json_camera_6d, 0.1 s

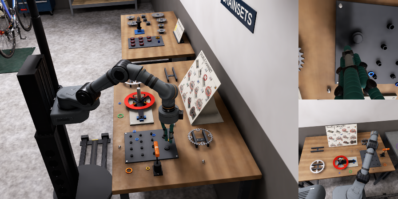R 105 206 1505, 6 82 57, -61 48 -63, 16. Base. Camera 1070, -5 -82 -57
{"arm": {"position": [0.105, 0.206, 1.505], "rotation": [0.792, 0.310, -0.527, -0.608, 0.483, -0.630], "gripper": 0.016}, "base": [0.000, 0.000, 0.000]}

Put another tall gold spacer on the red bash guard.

{"arm": {"position": [0.093, 0.172, 1.525], "rotation": [0.792, 0.312, -0.525, -0.608, 0.482, -0.631], "gripper": 0.011}, "base": [0.000, 0.000, 0.000]}
